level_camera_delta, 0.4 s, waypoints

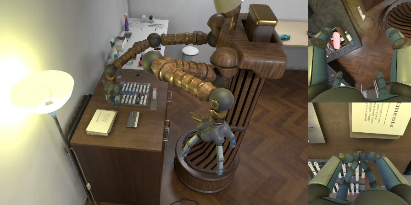R -296 1156 1305, 0 100 0, -63 0 78, 16, tips 0 -18 179, 18 0 179, 0 18 179, -17 0 180. L 234 807 600, 1 100 0, -21 0 98, 195, tips 0 110 179, 110 0 179, 0 -110 179, -110 0 179. Base. Camera 2062, 0 67 74, 100 0 0

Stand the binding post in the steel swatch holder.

R500500500500500500484t500509500i491500500m500491500r510500499 L500500500500500500500 B500500500
